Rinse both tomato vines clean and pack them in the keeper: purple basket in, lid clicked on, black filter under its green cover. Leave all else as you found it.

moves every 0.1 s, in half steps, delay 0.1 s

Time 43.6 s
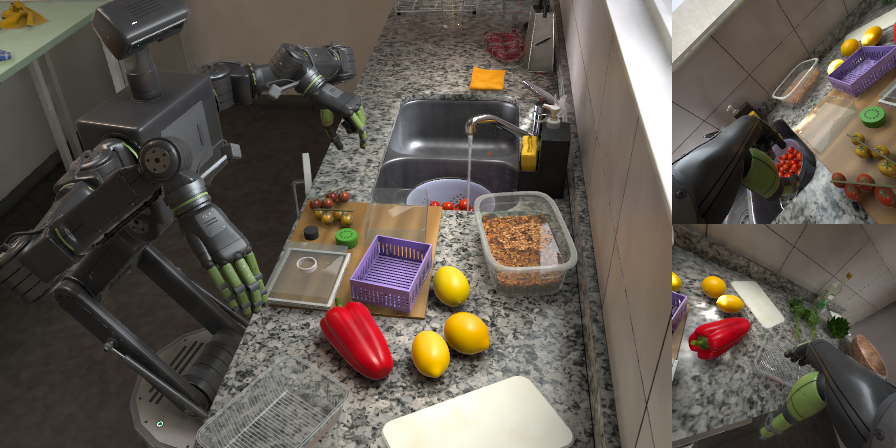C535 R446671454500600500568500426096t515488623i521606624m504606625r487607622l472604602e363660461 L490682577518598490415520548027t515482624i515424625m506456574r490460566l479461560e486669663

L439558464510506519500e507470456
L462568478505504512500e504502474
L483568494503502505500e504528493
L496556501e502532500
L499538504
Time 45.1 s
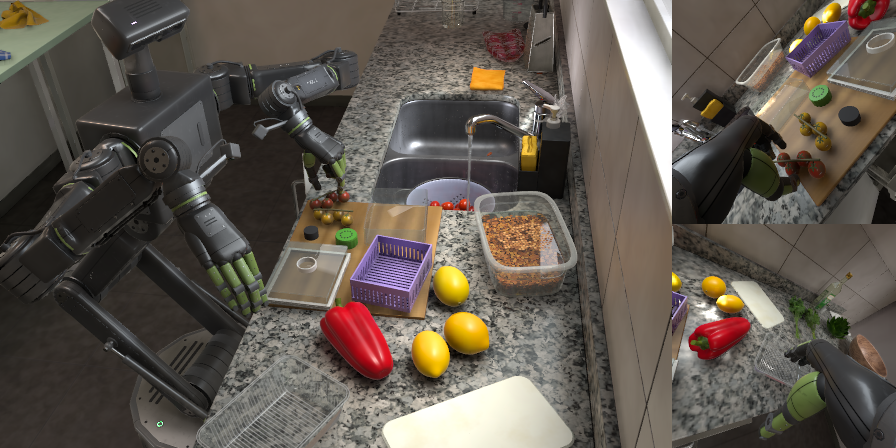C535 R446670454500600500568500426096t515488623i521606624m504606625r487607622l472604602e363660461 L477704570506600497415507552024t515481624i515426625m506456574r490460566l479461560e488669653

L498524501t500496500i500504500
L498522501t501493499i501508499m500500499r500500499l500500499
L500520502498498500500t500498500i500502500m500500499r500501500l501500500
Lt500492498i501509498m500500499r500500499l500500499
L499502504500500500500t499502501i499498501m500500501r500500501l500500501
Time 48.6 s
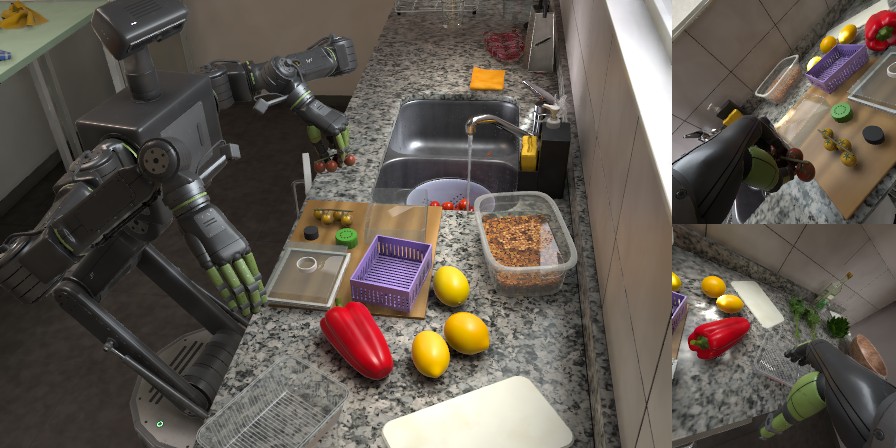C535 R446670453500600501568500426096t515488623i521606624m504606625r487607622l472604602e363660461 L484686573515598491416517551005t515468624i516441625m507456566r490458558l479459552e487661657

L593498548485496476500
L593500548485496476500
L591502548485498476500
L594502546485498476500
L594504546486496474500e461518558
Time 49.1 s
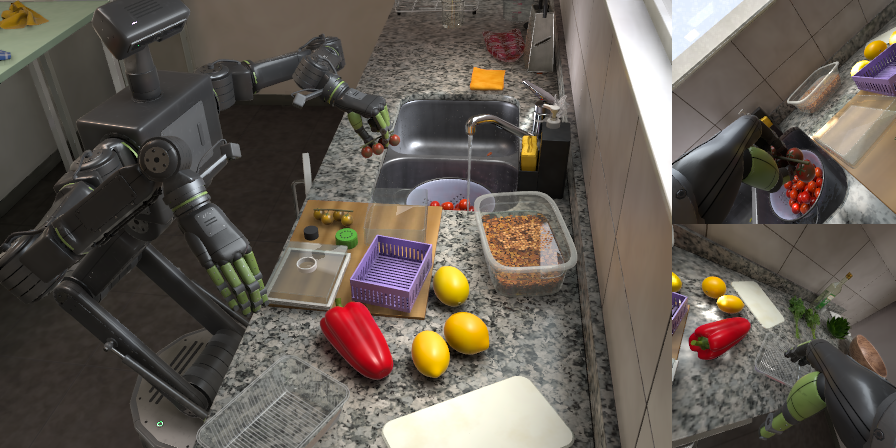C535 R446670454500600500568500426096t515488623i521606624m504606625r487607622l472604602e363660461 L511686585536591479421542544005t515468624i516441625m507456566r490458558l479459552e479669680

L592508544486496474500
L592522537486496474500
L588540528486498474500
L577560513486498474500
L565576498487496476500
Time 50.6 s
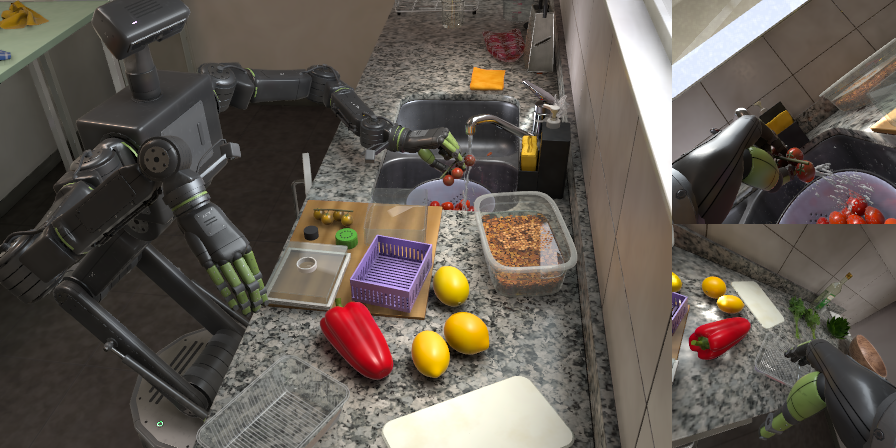C535 R446670454500600500568500426096t515488623i521606624m504606625r487607622l472604602e363660461 L553709589567567467440575530005t515468624i516441625m507456566r490458558l479459552e474690682

L512498526
L513498524
L513498522
L515498522
L518498519
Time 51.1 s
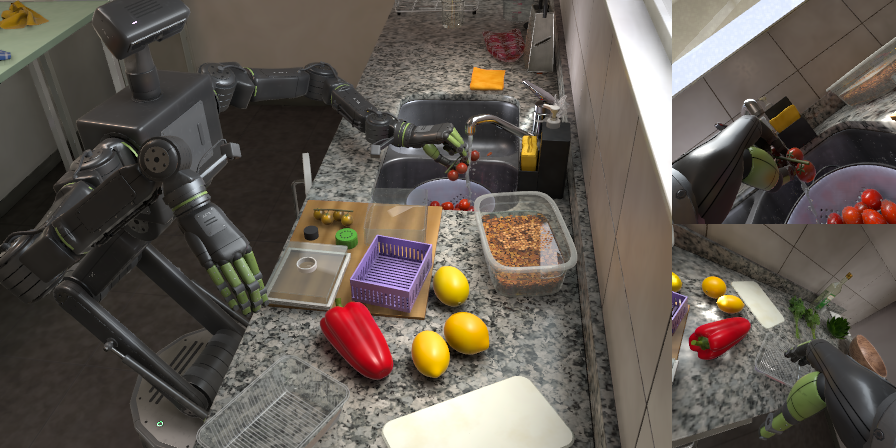C535 R446670454500600500568500426096t515488623i521606624m504606625r487607622l472604602e363660461 L556709595567567467440574530005t515468624i516441625m507456566r490458558l479459552e472689685

L521498514
L522496510
L521496507
L503496503
L484498498
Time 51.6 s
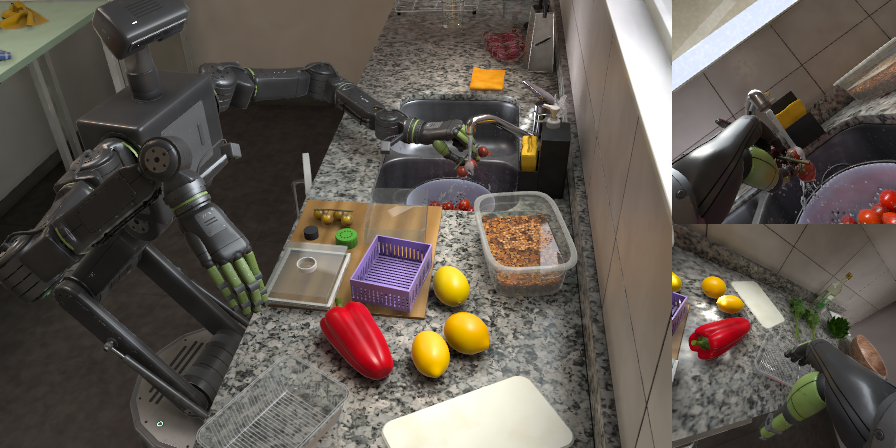C535 R446670454500600500568500426096t515488623i521606624m504606625r487607622l472604602e363660461 L562709598566567467440574530005t515468624i516441625m507456566r490458558l479459552e472689685

L475498494
L473498491
L477498486
L482498483
L484498480
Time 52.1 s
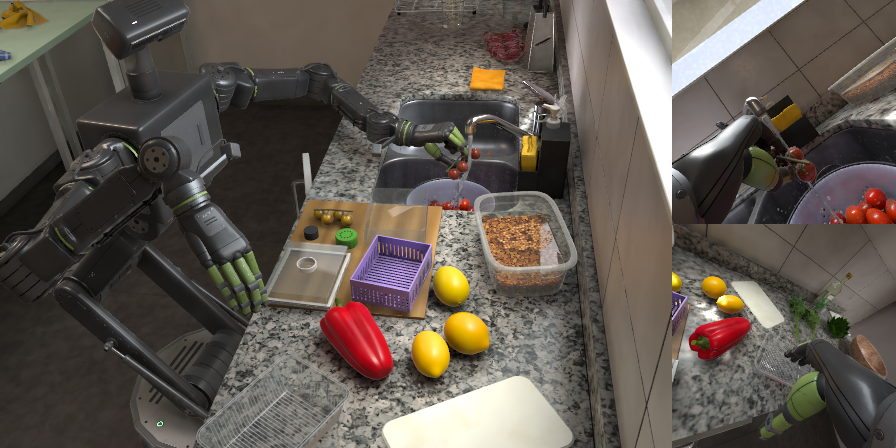C535 R446670454500600500568500426096t515488623i521606624m504606625r487607622l472604602e363660461 L556709595567567467440575530005t515468624i516441625m507456566r490458558l479459552e472689686

L486498482
L490498489
L497498497
hold
hold
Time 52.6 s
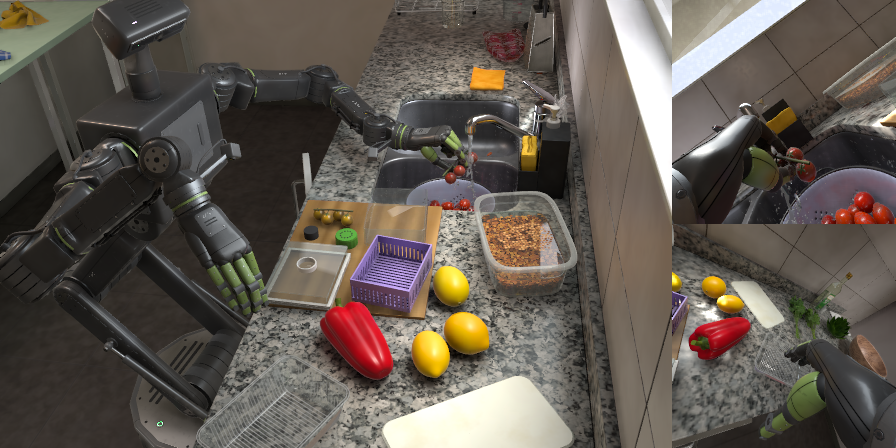C535 R446670454500600500568500426096t515488623i521606624m504606625r487607622l472604602e363660461 L554709591567567467440574530005t515468624i516441625m507456566r490458558l479459552e473690684

hold
hold
hold
hold
hold
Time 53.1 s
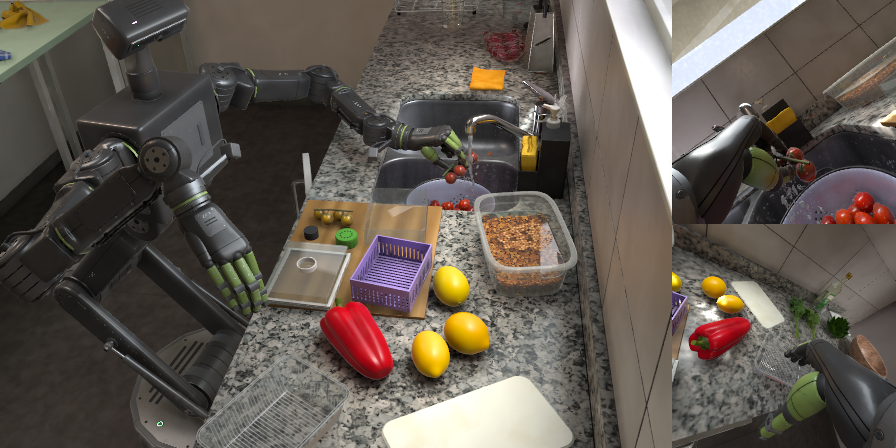C535 R446670454500600500568500426096t515488623i521606624m504606625r487607622l472604602e363660461 L554709591567567467440574530005t515468624i516441625m507456566r490458558l479459552e473690684

hold
hold
hold
hold
hold
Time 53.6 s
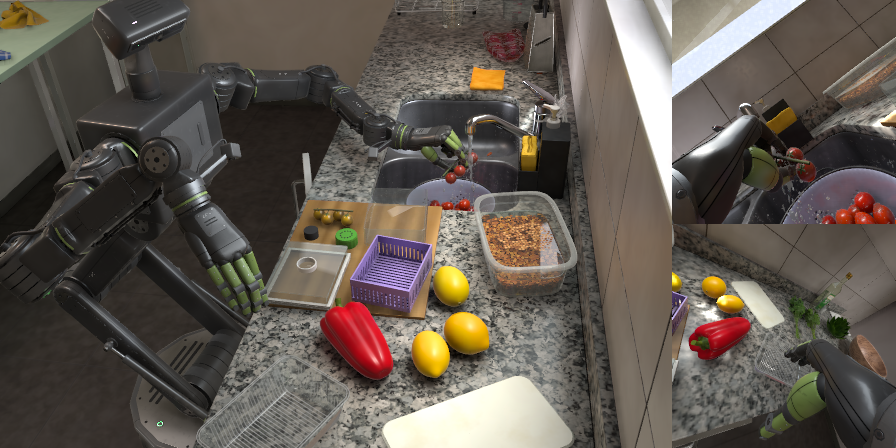C535 R446670454500600500568500426096t515488623i521606624m504606625r487607622l472604602e363660461 L554709591567567467440575530005t515468624i516441625m507456566r490458558l479459552e473690684

hold
hold
hold
hold
hold
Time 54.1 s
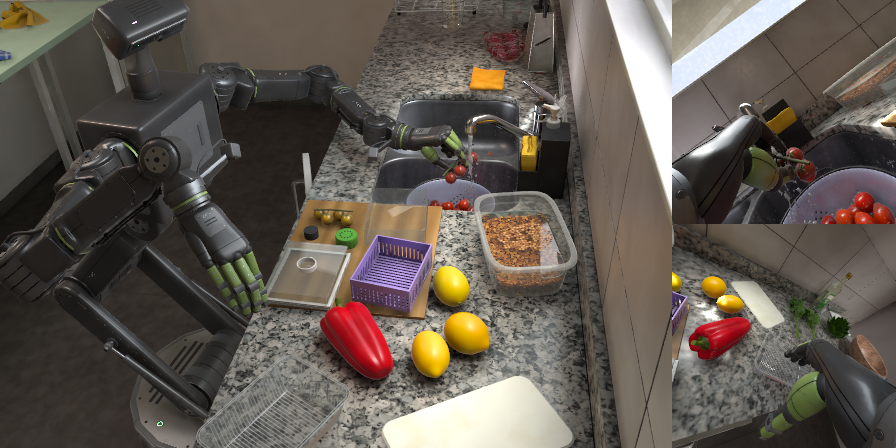C535 R446670454500600500568500426096t515488623i521606624m504606625r487607622l472604602e363660461 L554709591567567467440575530005t515468624i516441625m507456566r490458558l479459552e473690684

hold
hold
hold
hold
hold
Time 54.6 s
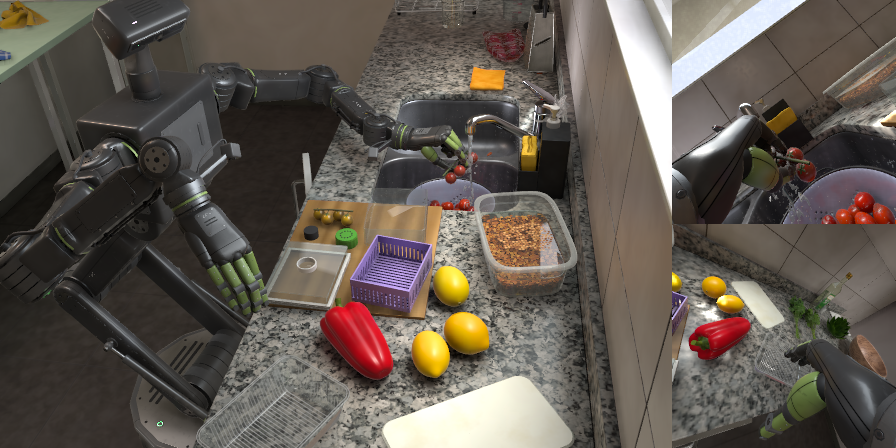C535 R446670454500600500568500426096t515488623i521606624m504606625r487607622l472604602e363660461 L554709591567567467440574530005t515468624i516441625m507456566r490458558l479459552e473690684

hold
hold
hold
hold
hold
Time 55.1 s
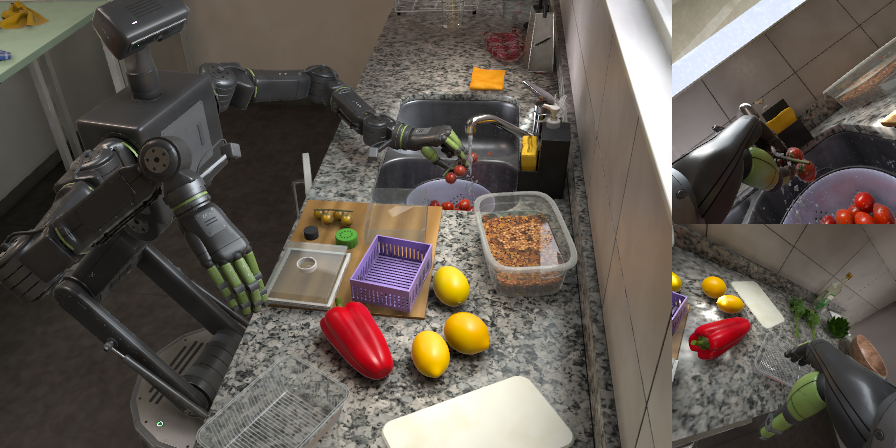C535 R446670454500600500568500426096t515488623i521606624m504606625r487607622l472604602e363660461 L554709591567567467440575530005t515468624i516441625m507456566r490458558l479459552e473690684

hold
hold
hold
hold
hold
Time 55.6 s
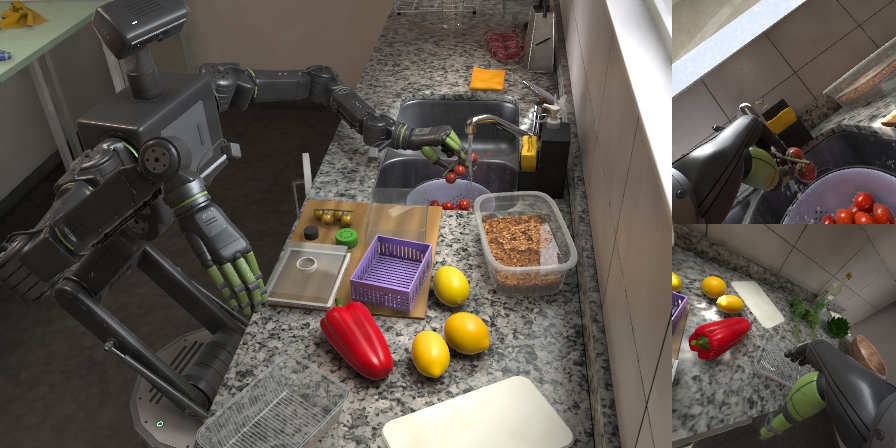C535 R446670454500600500568500426096t515488623i521606624m504606625r487607622l472604602e363660461 L554709591567567467440575530005t515468624i516441625m507456566r490458558l479459552e473690684

hold
hold
hold
hold
hold
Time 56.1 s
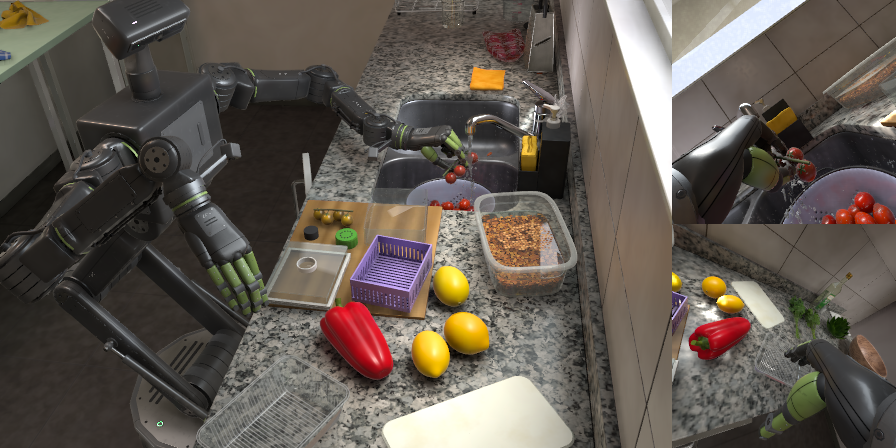C535 R446670454500600500568500426096t515488623i521606624m504606625r487607622l472604602e363660461 L554709591567567467440575530005t515468624i516441625m507456566r490458558l479459552e473690684

hold
hold
hold
hold
hold
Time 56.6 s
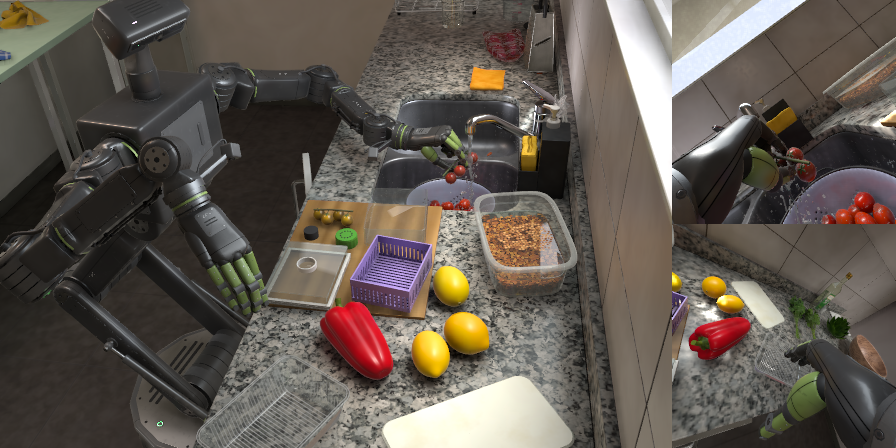C535 R446670454500600500568500426096t515488623i521606624m504606625r487607622l472604602e363660461 L554709591567567467440575530005t515468624i516441625m507456566r490458558l479459552e473690684

hold
hold
hold
hold
hold
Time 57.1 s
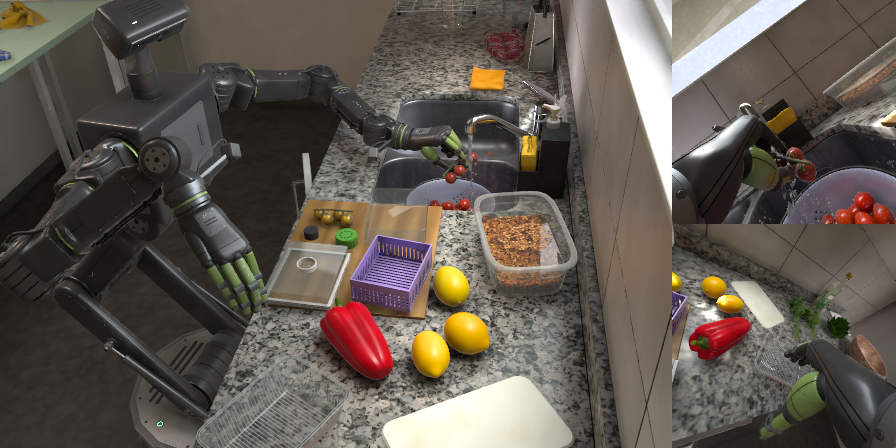C535 R446670454500600500568500426096t515488623i521606624m504606625r487607622l472604602e363660461 L554709591567567467440574530005t515468624i516441625m507456566r490458558l479459552e473690684

hold
hold
hold
hold
hold
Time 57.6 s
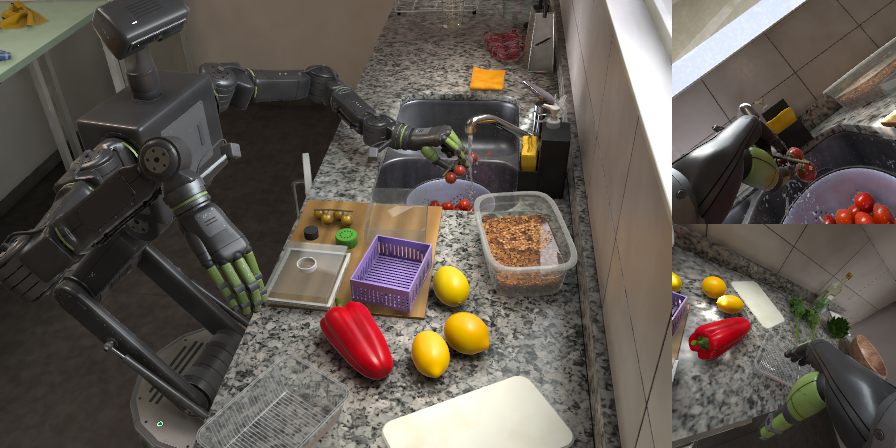C535 R446670454500600500568500426096t515488623i521606624m504606625r487607622l472604602e363660461 L554709591567567467440574530005t515468624i516441625m507456566r490458558l479459552e473690684

hold
hold
hold
hold
hold
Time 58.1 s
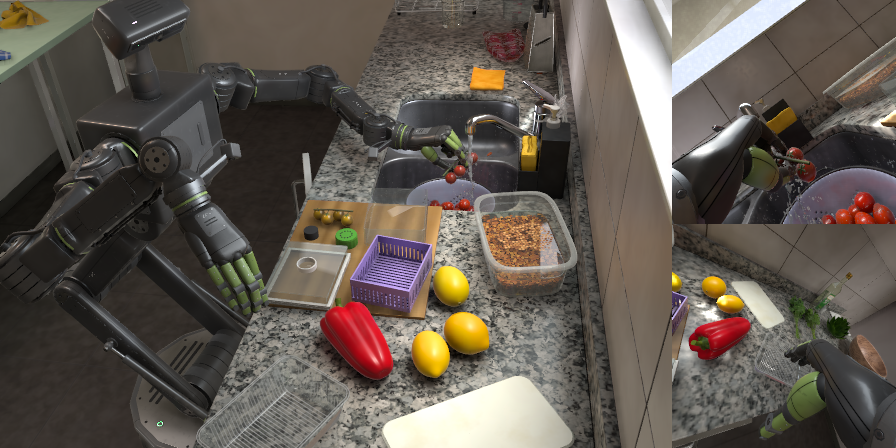C535 R446670454500600500568500426096t515488623i521606624m504606625r487607622l472604602e363660461 L554709591567567467440575530005t515468624i516441625m507456566r490458558l479459552e473690684

hold
hold
hold
hold
hold
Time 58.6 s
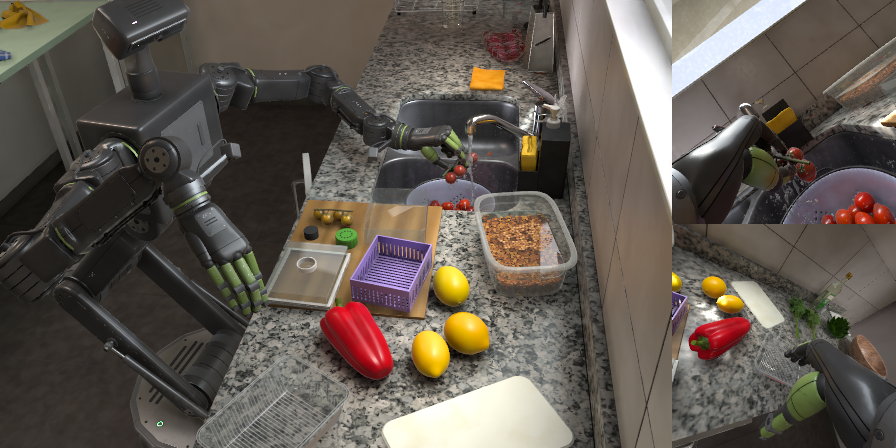C535 R446670454500600500568500426096t515488623i521606624m504606625r487607622l472604602e363660461 L554709591567567467440575530005t515468624i516441625m507456566r490458558l479459552e473690684

hold
hold
hold
hold
hold
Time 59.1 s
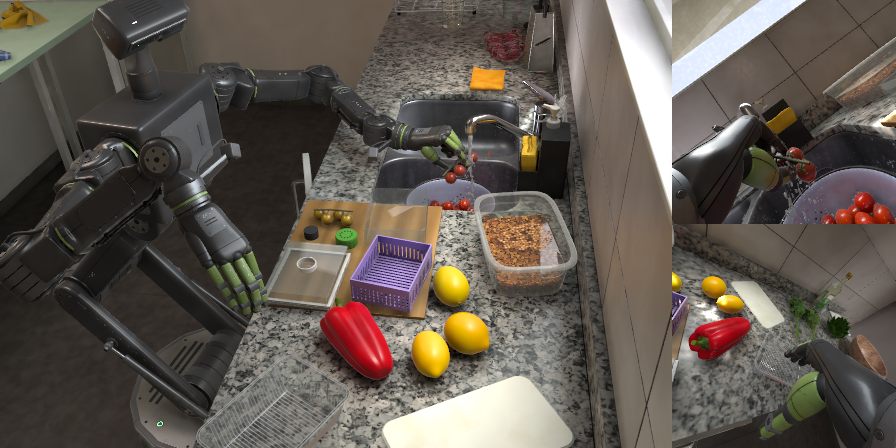C535 R446670454500600500568500426096t515488623i521606624m504606625r487607622l472604602e363660461 L554709591567567467440574530005t515468624i516441625m507456566r490458558l479459552e473690684

hold
hold
hold
hold
hold
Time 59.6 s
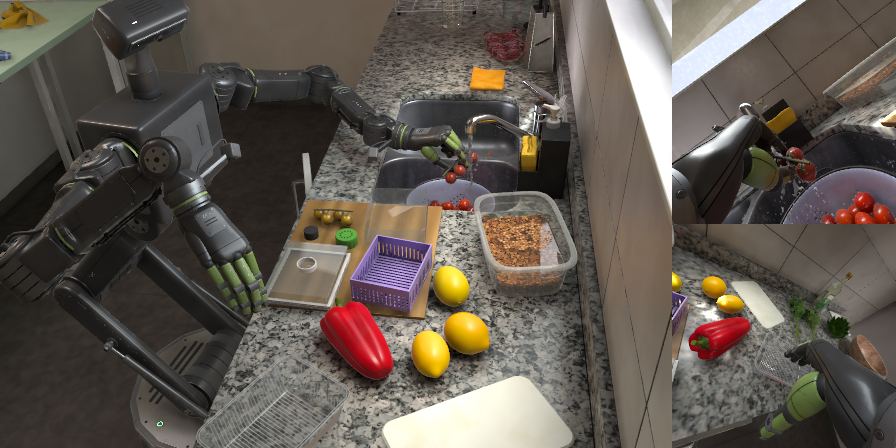C535 R446670454500600500568500426096t515488623i521606624m504606625r487607622l472604602e363660461 L554709591567567467440575530005t515468624i516441625m507456566r490458558l479459552e473690684

hold
hold
hold
hold
hold
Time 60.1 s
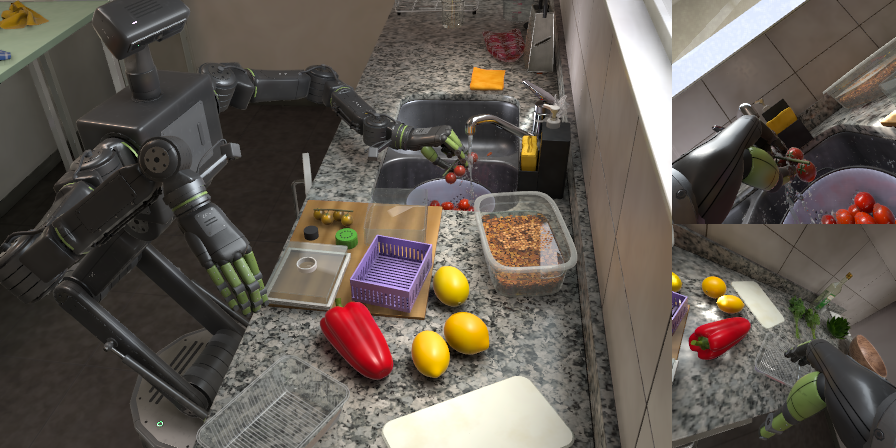C535 R446670454500600500568500426096t515488623i521606624m504606625r487607622l472604602e363660461 L554709591567567467440575530005t515468624i516441625m507456566r490458558l479459552e473690684

hold
hold
hold
hold
hold
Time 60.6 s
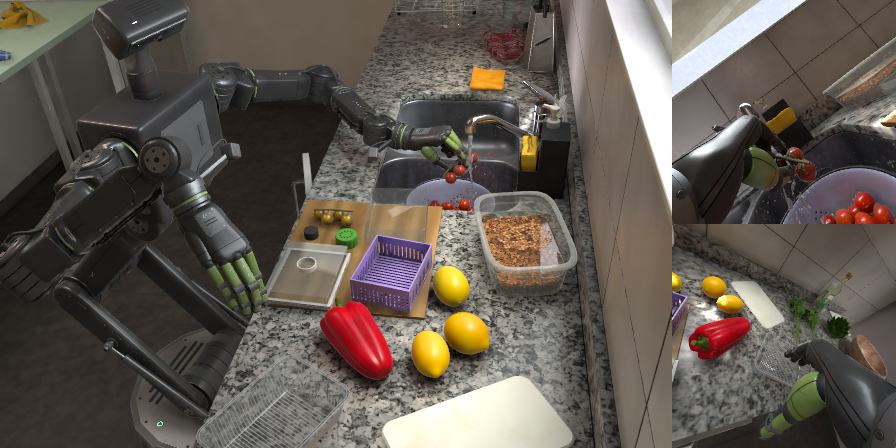C535 R446670454500600500568500426096t515488623i521606624m504606625r487607622l472604602e363660461 L554709591567567467440574530005t515468624i516441625m507456566r490458558l479459552e473690684

hold
hold
hold
hold
hold
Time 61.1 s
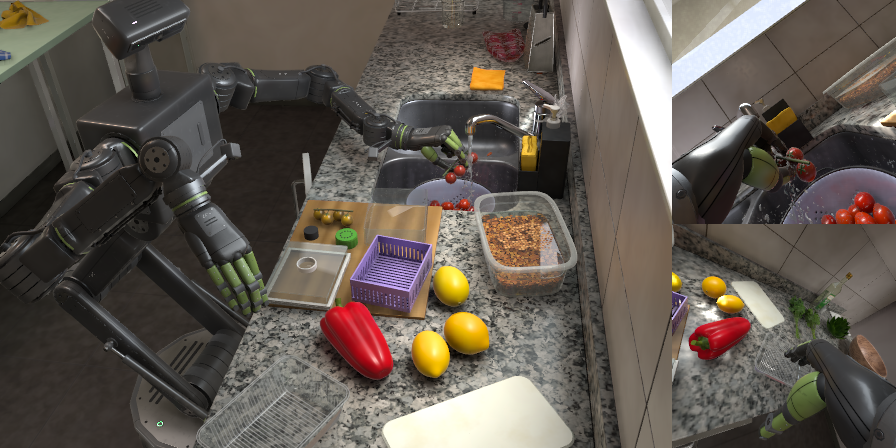C535 R446670454500600500568500426096t515488623i521606624m504606625r487607622l472604602e363660461 L554709591567567467440574530005t515468624i516441625m507456566r490458558l479459552e473690684

hold
hold
hold
hold
hold
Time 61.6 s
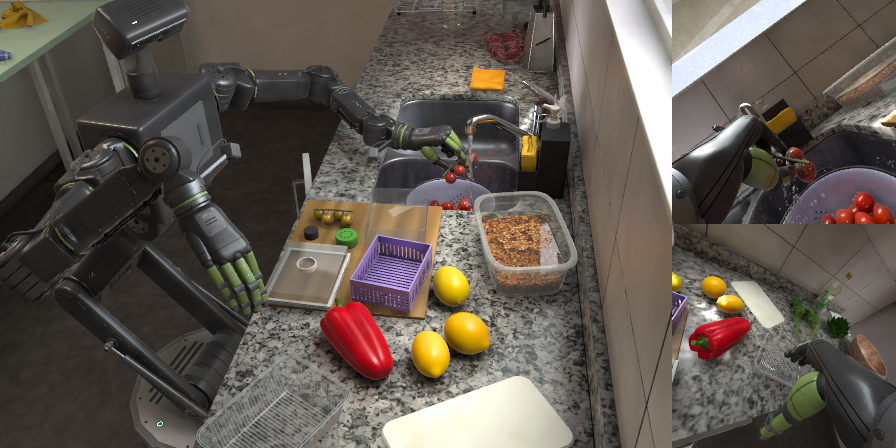C535 R446670454500600500568500426096t515488623i521606624m504606625r487607622l472604602e363660461 L554709591567567467440575530005t515468624i516441625m507456566r490458558l479459552e473690684

hold
hold
hold
hold
hold
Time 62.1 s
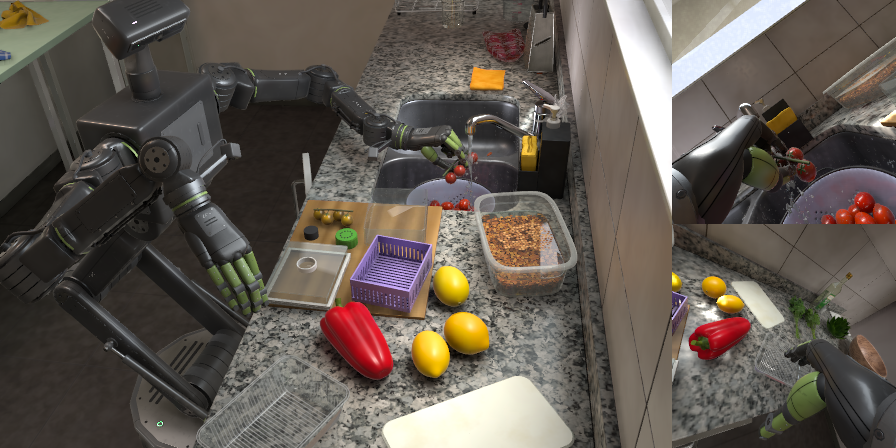C535 R446670454500600500568500426096t515488623i521606624m504606625r487607622l472604602e363660461 L554709591567567467440574530005t515468624i516441625m507456566r490458558l479459552e473690684

hold
hold
hold
hold
hold
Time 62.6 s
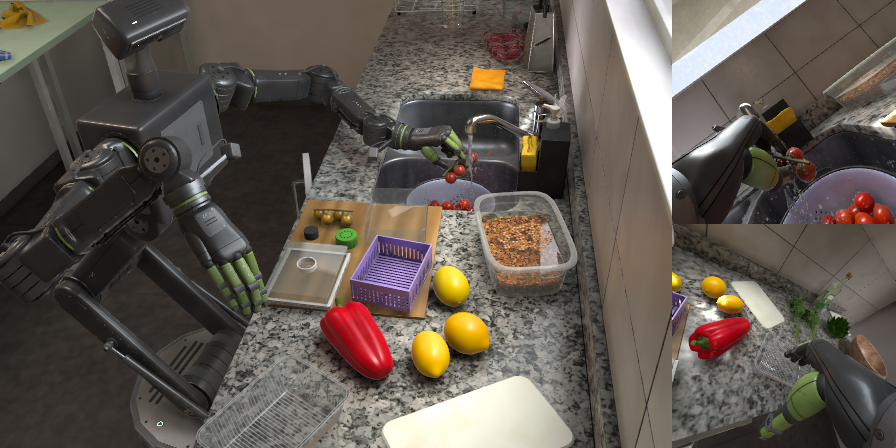C535 R446670454500600500568500426096t515488623i521606624m504606625r487607622l472604602e363660461 L554709591567567467440574530005t515468624i516441625m507456566r490458558l479459552e473690684

hold
hold
hold
hold
hold
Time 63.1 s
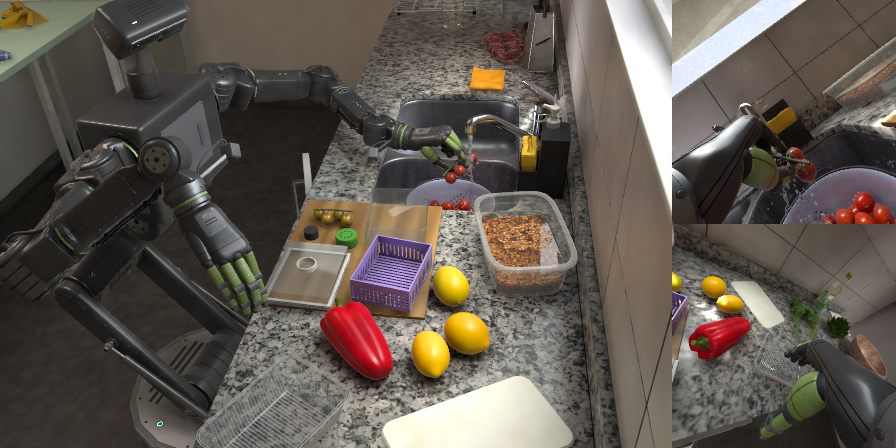C535 R446670454500600500568500426096t515488623i521606624m504606625r487607622l472604602e363660461 L554709591567567467440574530005t515468624i516441625m507456566r490458558l479459552e473690684

hold
hold
hold
hold
hold
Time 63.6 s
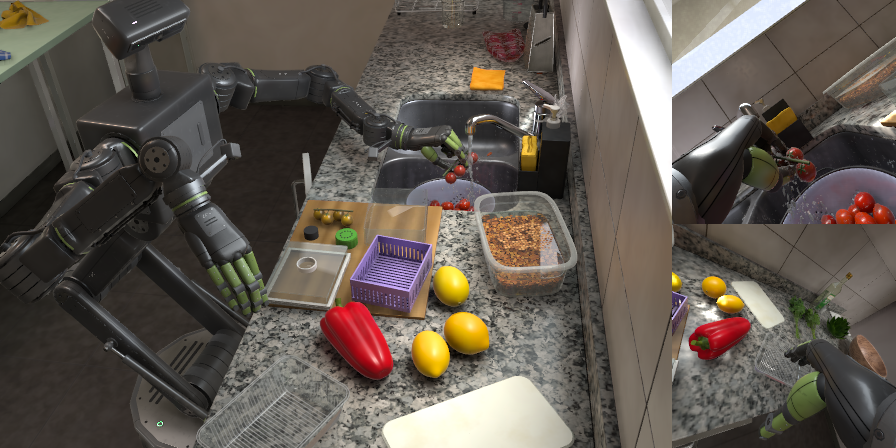C535 R446670454500600500568500426096t515488623i521606624m504606625r487607622l472604602e363660461 L554709591567567467440575530005t515468624i516441625m507456566r490458558l479459552e473690684

hold
hold
hold
hold
hold
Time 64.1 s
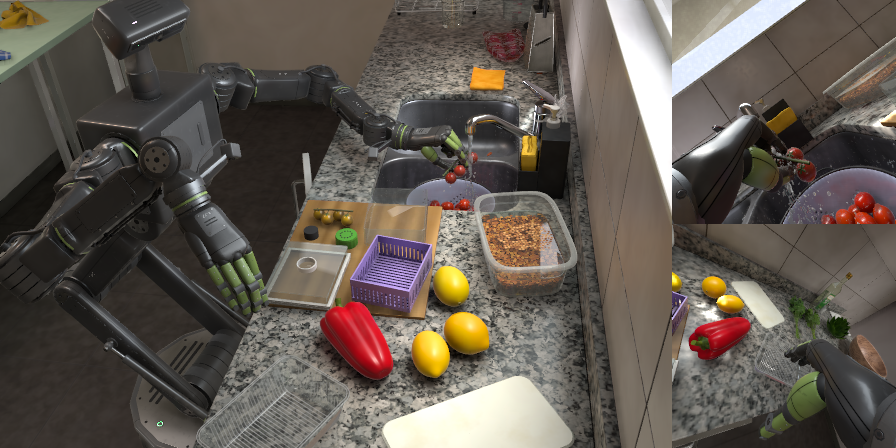C535 R446670454500600500568500426096t515488623i521606624m504606625r487607622l472604602e363660461 L554709591567567467440575530005t515468624i516441625m507456566r490458558l479459552e473690684

hold
hold
hold
hold
hold
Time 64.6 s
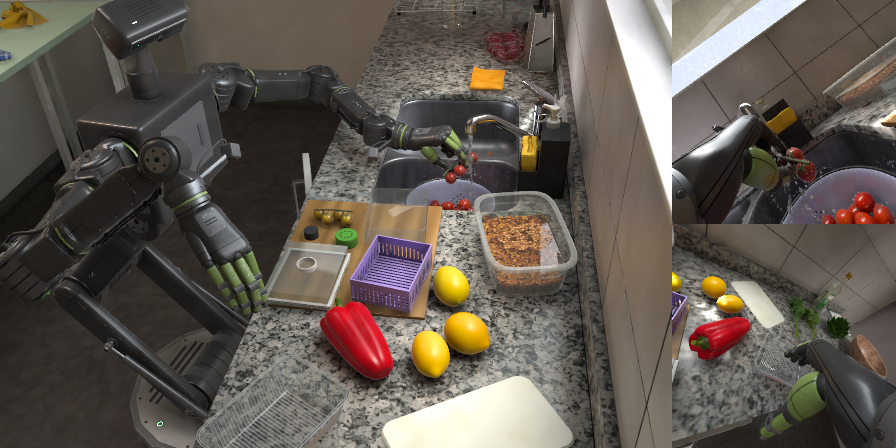C535 R446670454500600500568500426096t515488623i521606624m504606625r487607622l472604602e363660461 L554709591567567467440574530005t515468624i516441625m507456566r490458558l479459552e473690684

hold
hold
hold
L495496495
L493496488e506496493
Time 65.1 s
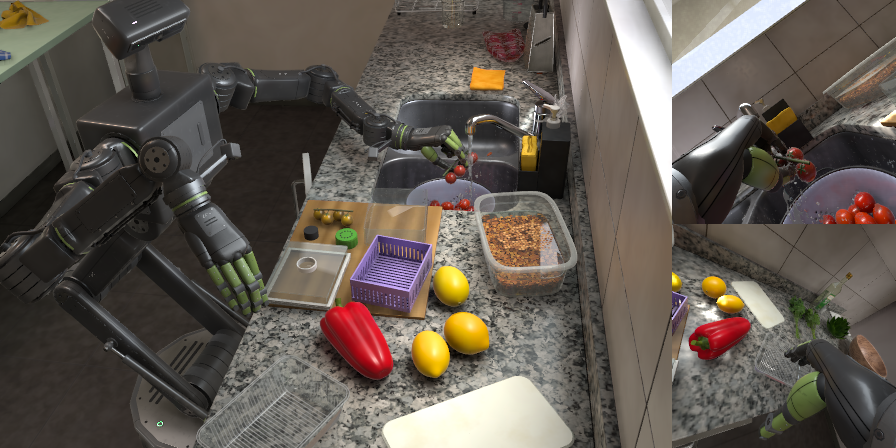C535 R446670454500600500568500426096t515488623i521606624m504606625r487607622l472604602e363660461 L554709591567567467440574530005t515468624i516441625m507456566r490458558l479459552e473690684

L493496488
hold
L502498507
L508498516
L510498519
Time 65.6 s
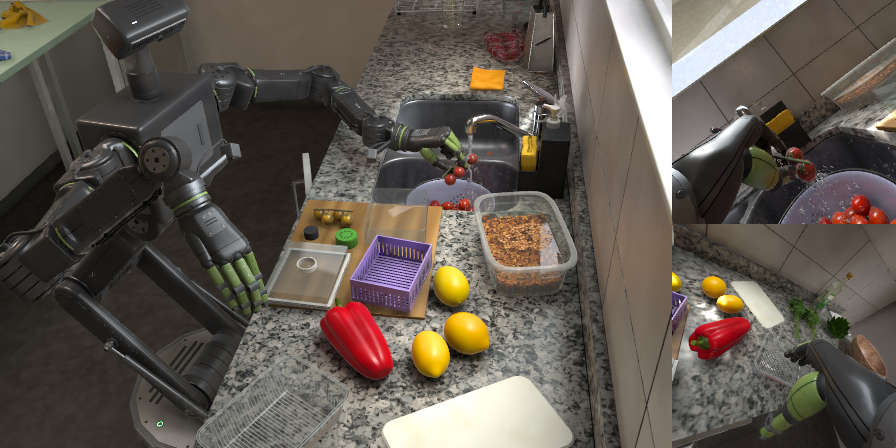C535 R446670454500600500568500426096t515488623i521606624m504606625r487607622l472604602e363660461 L554709590567567467440574530005t515468624i516441625m507456566r490458558l479459552e473690683

L510496519
L510496519
L508498516
L508498516
L508498516
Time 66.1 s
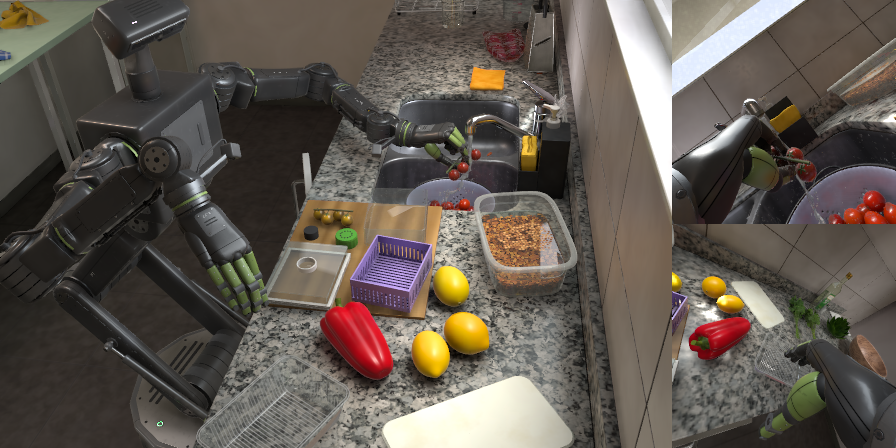C535 R446670454500600500568500426096t515488623i521606624m504606625r487607622l472604602e363660461 L557709595567567467440575530005t515468624i516441625m507456566r490458558l479459552e472689685

hold
hold
hold
hold
hold
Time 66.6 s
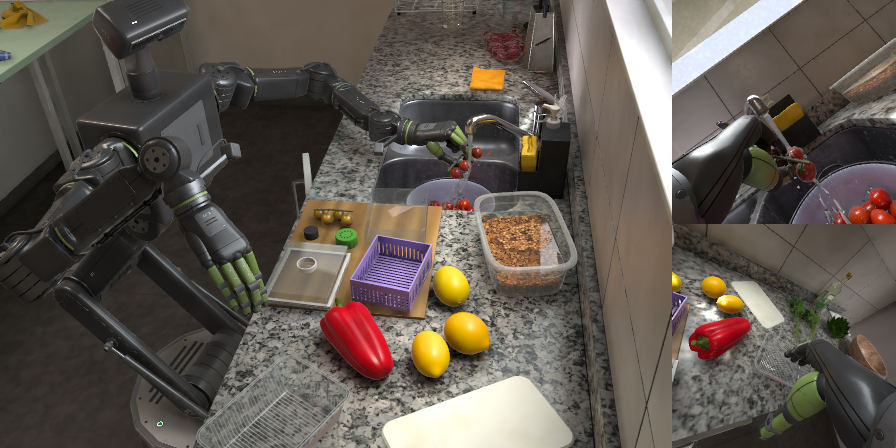C535 R446670454500600500568500426096t515488623i521606624m504606625r487607622l472604602e363660461 L558709596567567467440575530005t515468624i516441625m507456566r490458558l479459552e472689686

L496498499
hold
hold
hold
L507498504
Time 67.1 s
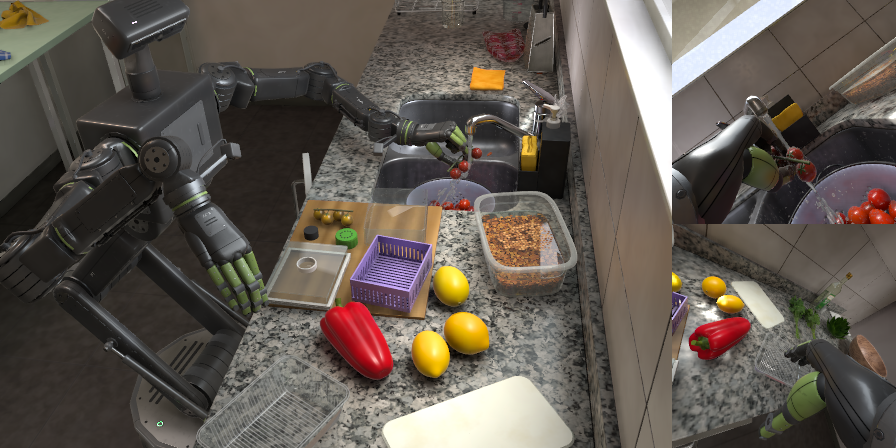C535 R446670454500600500568500426096t515488623i521606624m504606625r487607622l472604602e363660461 L558709596567567467440575530005t515468624i516441625m507456566r490458558l479459552e472689686

L515498508
L516496508
L516496508
hold
hold
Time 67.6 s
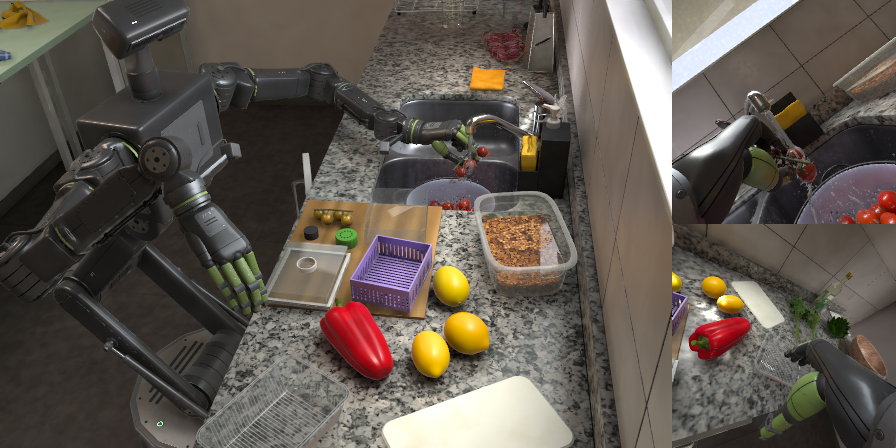C535 R446670454500600500568500426096t515488623i521606624m504606625r487607622l472604602e363660461 L562709597567567467440574530005t515468624i516441625m507456566r490458558l479459552e472689685

L490498500
L482498498
L480498497
L482496498
hold
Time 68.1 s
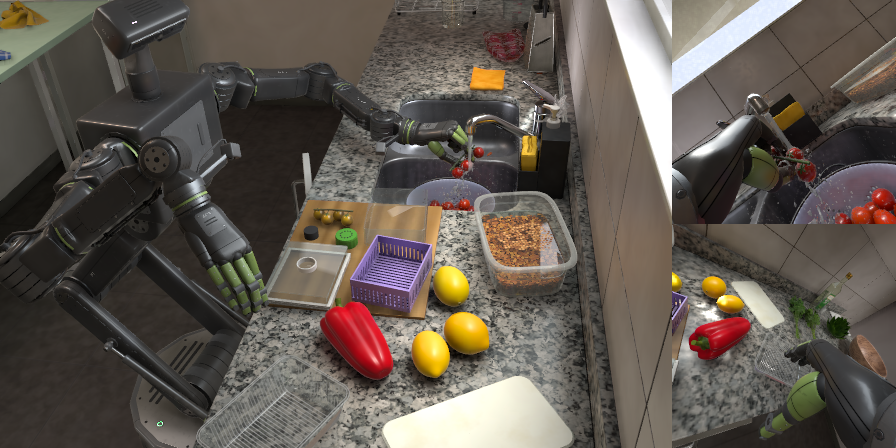C535 R446670454500600500568500426096t515488623i521606624m504606625r487607622l472604602e363660461 L559709597567567467440575530005t515468624i516441625m507456566r490458558l479459552e472689686

L496498499
hold
hold
hold
L505496503
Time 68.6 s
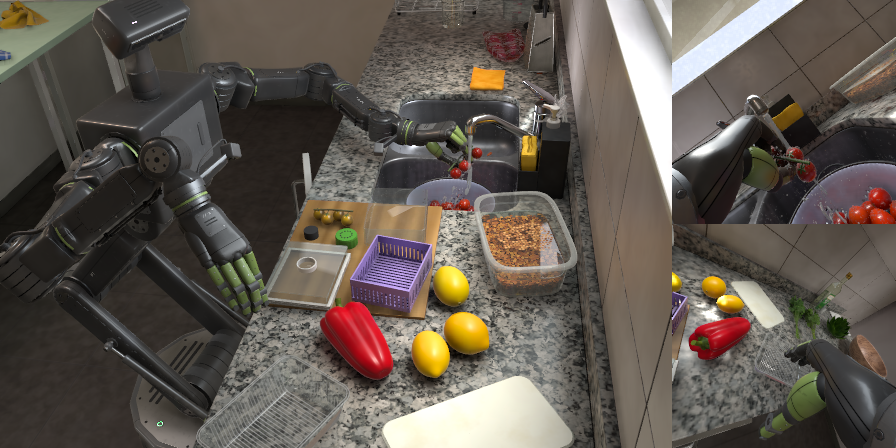C535 R446670454500600500568500426096t515488623i521606624m504606625r487607622l472604602e363660461 L558709596567567467440574530005t515468624i516441625m507456566r490458558l479459552e472689686

L513496505
L517498506
L517498506
hold
L498498501
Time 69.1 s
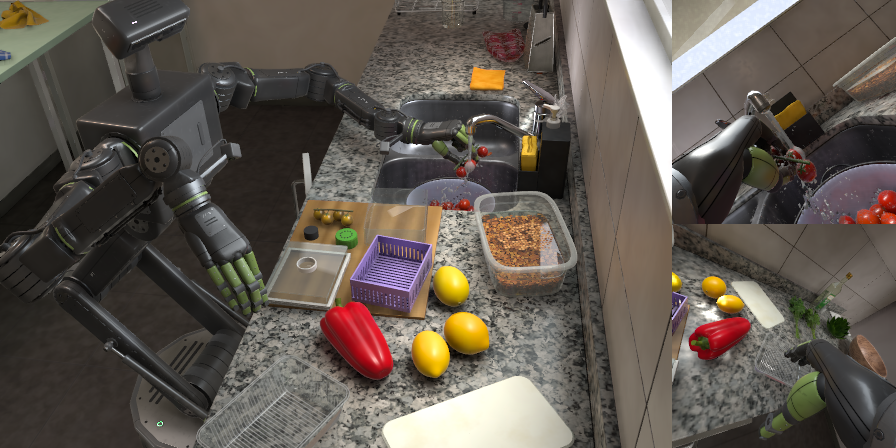C535 R446670454500600500568500426096t515488623i521606624m504606625r487607622l472604602e363660461 L562709597567567467440574530005t515468624i516441625m507456566r490458558l479459552e472689685

L488498499
L482498498e501492502
L482498498e501492502
L484496498e500498502
L488498497
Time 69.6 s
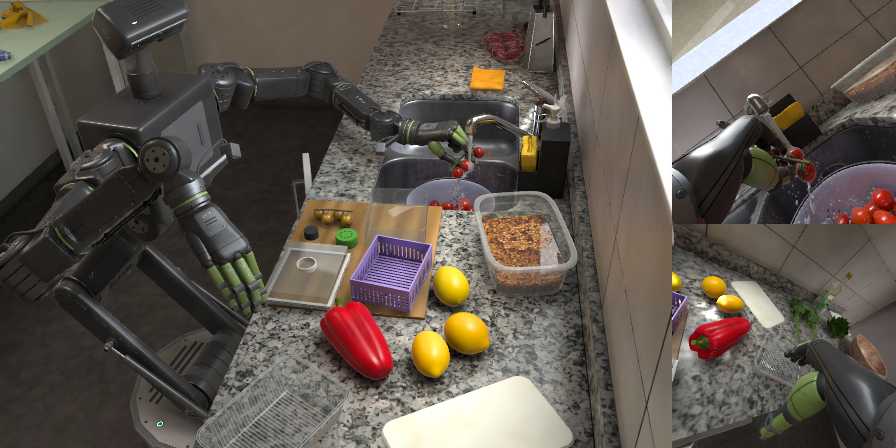C535 R446670454500600500568500426096t515488623i521606624m504606625r487607622l472604602e363661461 L559709596567567467440575530005t515468624i516441625m507456566r490458558l479459552e472688686

hold
hold
hold
hold
L483490510
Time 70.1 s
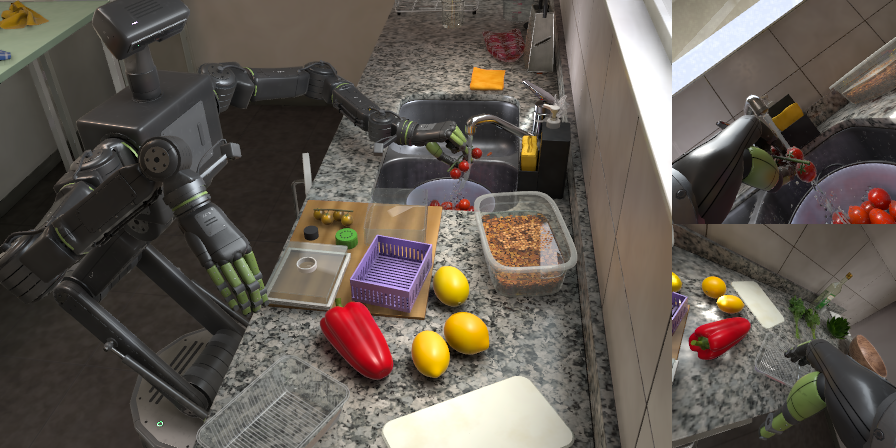C535 R446670454500600500568500426096t515488623i521606624m504606625r487607622l472604602e363661461 L558709596567567467440574530005t515468624i516441625m507456566r490458558l479459552e472688686

L467480518
L452462527501502502500
L444446527503504505500
L448426520504504509500
L453416507507506514500
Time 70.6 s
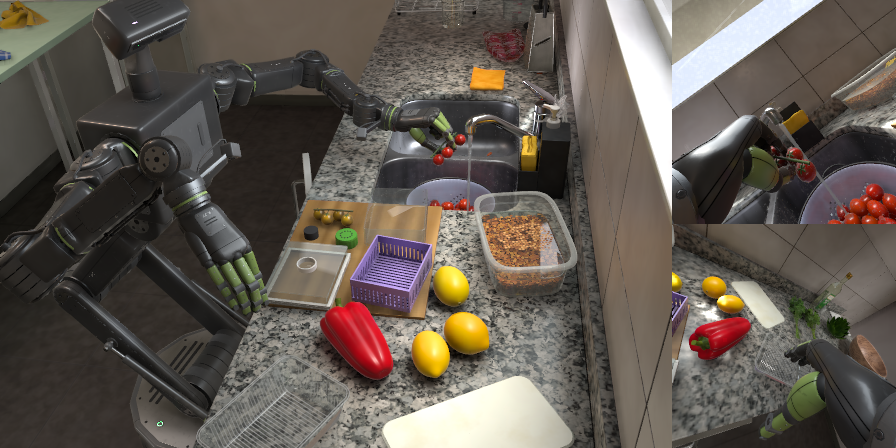C535 R446670454500600500568500426096t515488623i521606624m504606625r487607622l472604602e363661461 L547700601564569466439573532005t515468624i516441625m507456566r490458558l479459552e467683693

L454420476508508516500
L454436445510508519500e532462471
L458462419510508517500e548472450
L463482408511508515500
L469492403509508515500
